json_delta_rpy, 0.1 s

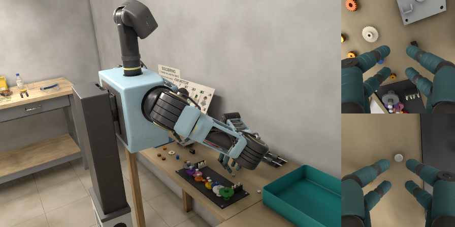R 423 -61 38, 0 0 -100, -100 8 0, 21, tips 19 -18 131, 19 18 131, -19 18 131, -19 -19 131. L 342 225 92, 0 0 -100, 97 -25 0, 21, tips 19 18 131, 19 -19 131, -19 -19 131, -19 19 131. Base. Camera -250 -930 727, 39 85 -36, 89 -45 -8

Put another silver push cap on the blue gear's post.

{"right": {"position": {"x": -0.9, "y": -0.2, "z": -7.0}}}
